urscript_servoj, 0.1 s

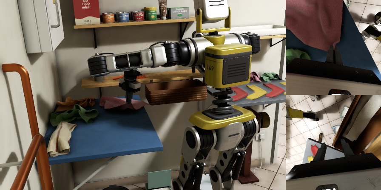R joints 79 43 -74 112 88 -101 -47, 399 -156 162, -4 0 -100, 91 41 -3, 48. L joints 70 82 -86 132 67 -78 -9, 331 320 77, 15 8 -99, -88 -45 -17, 3. Torso joints 443. Base. Camera -1048 787 588, 88 -35 -31, -39 -92 -5
servoj([1.3821, 0.7442, -1.2962, 1.9471, 1.5273, -1.7691, -0.8121]) # right
rq_move(144) # right
servoj([1.2193, 1.4268, -1.5061, 2.3111, 1.1691, -1.3683, -0.1604]) # left
rq_move(249) # left
set_torso([0.443])
set_base([0.000, 0.000, 0.0000])

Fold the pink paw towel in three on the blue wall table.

servoj([1.3826, 0.7394, -1.2969, 1.9454, 1.5267, -1.7695, -0.8121]) # right
servoj([1.2230, 1.3852, -1.5008, 2.2930, 1.1704, -1.3820, -0.1589]) # left
rq_move(255) # left
set_base([0.000, 0.000, 0.0240])
